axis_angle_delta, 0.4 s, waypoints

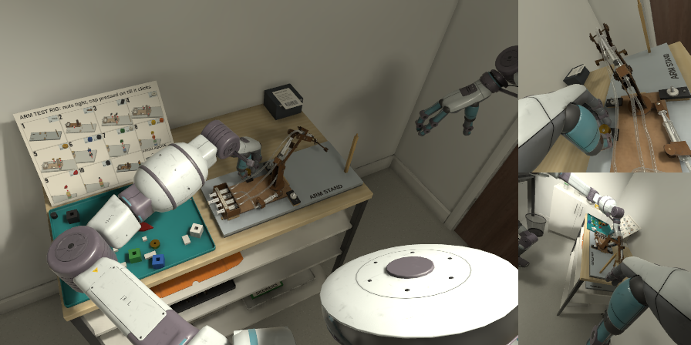R 804 -448 223, 0 1 -100, 9 100 1, 119, tips 21 -14 152, 30 130 154, 6 130 155. L 820 160 60, 0 1 -100, -81 59 0, 17, tips 23 -38 153, 33 -74 154, 9 -77 154. Base. Camera -36 240 1015, 66 -9 -75, -10 -99 4

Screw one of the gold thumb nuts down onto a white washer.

right position: 0.0 -0.1 0.0; thumb: 0.0 0.0 0.0; index: 0.0 0.0 0.0; middle: 0.0 0.0 0.0
left position: 0.1 -0.2 0.0; rotation: -0.01 0.00 -1.00 35.5; gripper: 0.2; thumb: -0.1 -0.8 -0.2; index: 0.0 0.1 -0.1; middle: 0.0 0.6 -0.2
base: 0.0 0.0 0.0
